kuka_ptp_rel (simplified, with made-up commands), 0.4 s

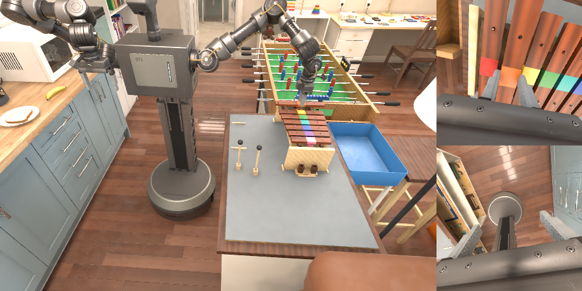R joints 139 25 -94 126 -75 46 -165, 358 -145 381, 0 0 -100, 0 -100 0, 110. L joints 29 133 -78 99 -44 31 -14, 74 750 200, 0 0 -100, 100 6 0, 33. Torso joints 747. Base. Camera 1196 444 866, -74 -9 -67, -12 99 0

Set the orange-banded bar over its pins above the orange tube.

R: PTP_REL {A1 0.03, A2 -0.02, A3 0.06, A4 0.06, A5 0.03, A6 0.03, A7 0.11}
L: PTP_REL {A1 0.01, A2 -1.14, A3 -0.34, A4 -0.03, A5 0.11, A6 -0.77, A7 0.41}
L: GRIP(24.9)
